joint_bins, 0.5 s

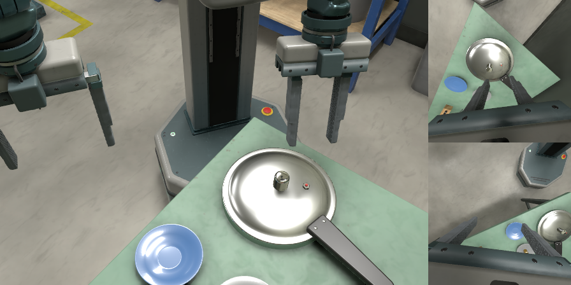R joints -27 131 22 97 125 -76 21, 555 -464 228, 0 0 -100, 0 100 0, 128. L joints 105 10 -91 100 -94 84 -100, 605 -75 169, 32 -8 -94, 19 98 -2, 58. Torso joints 612. Camera 980 -364 701, -60 19 -78, 30 95 0

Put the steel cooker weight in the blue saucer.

128 128 128 128 128 128 128 255 117 125 108 158 60 109 149 116 128
